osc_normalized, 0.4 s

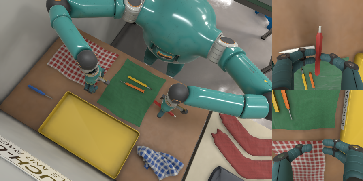R 478 -204 885, 0 0 -100, 100 0 0, 24, tips 0 -21 129, 12 20 130, -12 19 130. L 420 135 864, 1 1 -100, 99 -13 1, 10, tips 0 15 129, 12 -13 130, -12 -13 130. Base. Camera 670 58 1669, -31 -10 -95, -48 87 7

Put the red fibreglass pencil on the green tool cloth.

[0.298, -0.391, 0.008, 0.006, 0.005, 0.014, 0.63, 0.000, 0.000, 0.000, 0.000, 0.000, 0.000, 0.000, 0.000, 0.000, -0.107, -0.274, -0.006, -0.004, 0.002, 0.049, 1.00, 0.000, 0.000, 0.000, 0.000, 0.000, 0.000, 0.000, 0.000, 0.000, 0.000, 0.000, 0.000]
